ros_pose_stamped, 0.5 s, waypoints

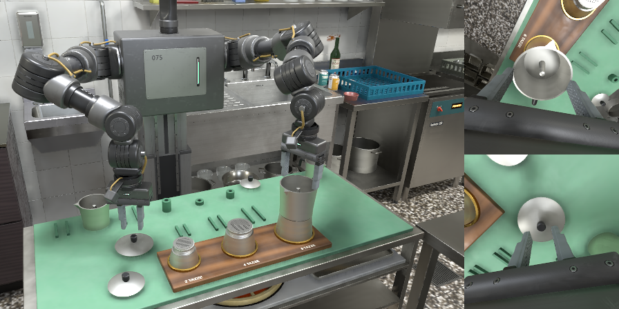R 544 -238 88, 0 0 -100, -41 -91 0, 34. L 654 200 209, -1 0 -100, -91 -40 0, 91. Base. Camera 1506 -349 727, -84 35 -41, 37 93 3
right_pose: {position: {x: 0.5439, y: -0.2377, z: 0.0883}, orientation: {x: 0.978, y: -0.208, z: 0.000, w: 0.000}}
right_gripper: {position: 0.0342}
left_pose: {position: {x: 0.6543, y: 0.1998, z: 0.2094}, orientation: {x: 0.838, y: -0.546, z: -0.003, w: 0.001}}
left_gripper: {position: 0.0910}
base: {forward: 0.0000, left: 0.0000, turn_left: 0.000}

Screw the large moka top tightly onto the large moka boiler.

right_pose: {position: {x: 0.5433, y: -0.2376, z: 0.0883}, orientation: {x: 0.978, y: -0.208, z: 0.000, w: 0.000}}
left_pose: {position: {x: 0.6531, y: 0.1997, z: 0.1880}, orientation: {x: 0.907, y: -0.421, z: -0.003, w: 0.001}}
